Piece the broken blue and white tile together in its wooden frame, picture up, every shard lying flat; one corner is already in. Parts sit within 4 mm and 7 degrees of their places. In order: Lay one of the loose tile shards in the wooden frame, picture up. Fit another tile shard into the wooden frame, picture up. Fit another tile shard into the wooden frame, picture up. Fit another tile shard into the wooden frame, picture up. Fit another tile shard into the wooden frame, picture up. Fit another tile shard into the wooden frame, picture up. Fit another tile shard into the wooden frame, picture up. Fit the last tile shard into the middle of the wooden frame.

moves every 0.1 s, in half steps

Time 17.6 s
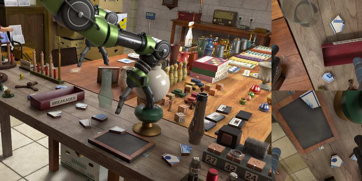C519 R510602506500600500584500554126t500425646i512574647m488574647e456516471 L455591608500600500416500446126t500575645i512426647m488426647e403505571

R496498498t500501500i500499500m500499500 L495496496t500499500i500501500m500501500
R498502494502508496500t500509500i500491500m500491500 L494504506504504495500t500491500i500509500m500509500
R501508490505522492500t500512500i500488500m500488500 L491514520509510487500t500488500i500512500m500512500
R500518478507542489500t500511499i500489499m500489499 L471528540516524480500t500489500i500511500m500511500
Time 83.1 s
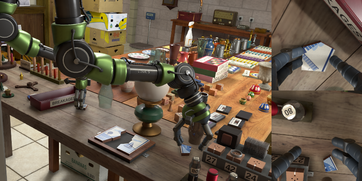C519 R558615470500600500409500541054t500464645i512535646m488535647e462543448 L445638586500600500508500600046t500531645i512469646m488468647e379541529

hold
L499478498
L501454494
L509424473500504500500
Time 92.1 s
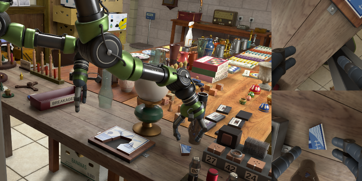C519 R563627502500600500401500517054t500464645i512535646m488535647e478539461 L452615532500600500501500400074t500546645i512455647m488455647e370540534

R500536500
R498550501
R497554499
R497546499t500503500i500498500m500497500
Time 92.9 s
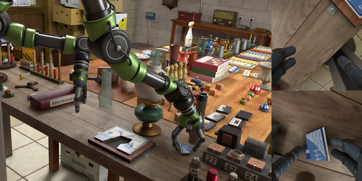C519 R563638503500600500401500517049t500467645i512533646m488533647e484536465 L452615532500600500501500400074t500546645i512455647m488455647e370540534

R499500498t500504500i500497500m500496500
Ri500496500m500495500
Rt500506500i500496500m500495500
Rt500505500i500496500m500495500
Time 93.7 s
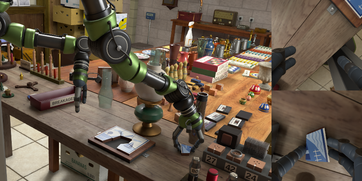C519 R563638503500600500401500517037t500472646i512526647m488527647e484536465 L452615532500600500501500400074t500546645i512455647m488455647e370540534

Ri500495500
Rt500504499i500498499m500497499
Rt500508498i500496499m500494499
Rt500512497i500493498m500491498
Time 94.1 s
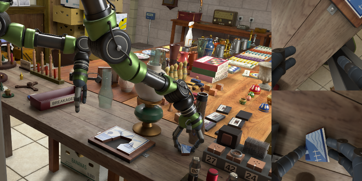C519 R563638503500600500401500517036t500473645i512524647m488527647e484536465 L452615532500600500501500400074t500546645i512455647m488455647e370540534

Rt500512497
Ri500491497m500491498
hold
hold
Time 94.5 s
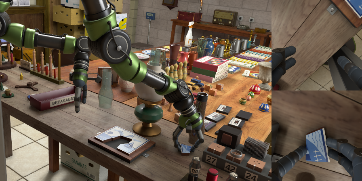C519 R563638503500600500401500517034t500474645i512524647m488526647e484536465 L452615532500600500501500400074t500546645i512455647m488455647e370540534

R499478498
R495454496500498500500
R475428490500492500500
R445414480500482500500
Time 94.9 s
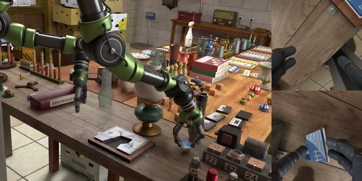C519 R561632502500600500401500515034t500474645i512524646m488526647e480538463 L453615532500600500501500400074t500546645i512455647m488455647e370540534

R404422464500470500500
R370440452500458500500
R344462445500450500500
R334478447500444500500
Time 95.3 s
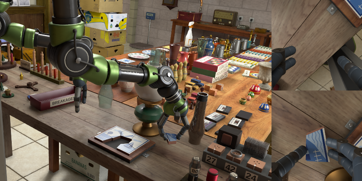C519 R542623495500600500400500493034t500474645i512524646m488526647e459543449 L452615532500600500501500400074t500546645i512455647m488455647e370540534

R328486457500440500500
R327492474500436500500
R330502504501430502500
R334514530501426502500
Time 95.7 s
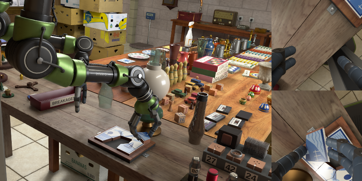C519 R516622492501600500408500460034t500474645i512524646m488526647e439541433 L452615532500600500501500400074t500546645i512455647m488455647e370540534

R346530541501428502500
R361540538501434502500
R388542529501446502500
R416536520501460502500
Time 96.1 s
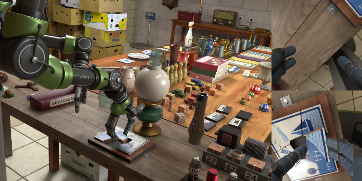C519 R496627497501600500427500431034t500474645i512524646m488526647e436538421 L452615532500600500501500400074t500546645i512455647m488455647e370540534

R448524512501476502500
hold
hold
hold
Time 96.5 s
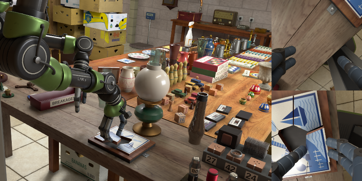C519 R491630498500600500433500426034t500474645i512524646m488526647e438538419 L452615532500600500501500400074t500546645i512455647m488455647e370540534

hold
hold
R498506501501500502500
R498510501
R499512503499500503500
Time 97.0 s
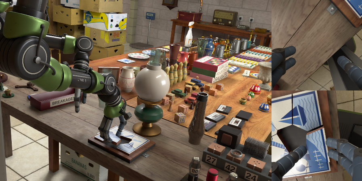C519 R491631499499600500433500426034t500474645i512524646m488526647e438538419 L452615532500600500501500400074t500546645i512455647m488455647e370540534

R500512500
R500510500
R500512500
R500516500
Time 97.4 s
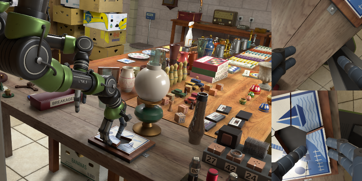C519 R491633499499600500433499426034t500474645i512524646m488526647e438538420 L452615532500600500501500400074t500546645i512455647m488455647e370540534

R500522500
R497518499
hold
R496504498
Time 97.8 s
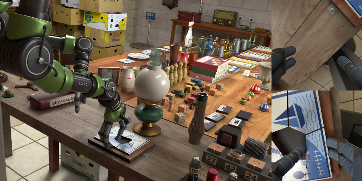C519 R491635499499600500433499426034t500474645i512524646m488526647e439539421 L452615532500600500501500400074t500546645i512455647m488455647e370540534

Rt500508498i500494498m500493498
Rt500503499i500498499m500498499
R499500498t500499500i500501500m500501500
Rt500498500i500502500m500502500
Rt500497500i500503500m500503500
Rt500497500i500504500m500504500
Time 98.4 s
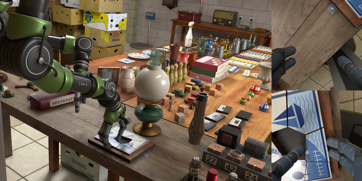C519 R491635498499600500433499426039t500471645i512526646m488528647e439539421 L452615532500600500501500400074t500546645i512455647m488455647e370540534

Rm500502500
Rm500501500
hold
Ri500502500
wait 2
R500476500t500499500 L492498529500496500500
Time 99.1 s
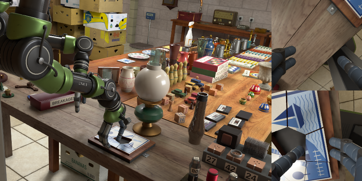C519 R491635498499600500433499426044t500469645i512530646m488530647e439539421 L452615532500600500501500400074t500546645i512455647m488455647e370540534

R502452496501502497500 L485498559502490499500
R514418481501510497500 L474498602502484499500
R525396461501520497500 L465496636502480499500
R543382433501536497500 L459496659500476500500
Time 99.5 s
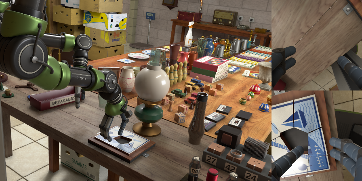C519 R492626496500600500430500429045t500468645i512530646m488530647e435537418 L450615545501600500507500400074t500546645i512455647m488455647e371540528

R555380411499548498500 L456494670500474500500
R561388398500556500500 L452496675503468501500
R560400396500556500500 L447496674504462500500
R550422411498550501500 L427496665504446500500
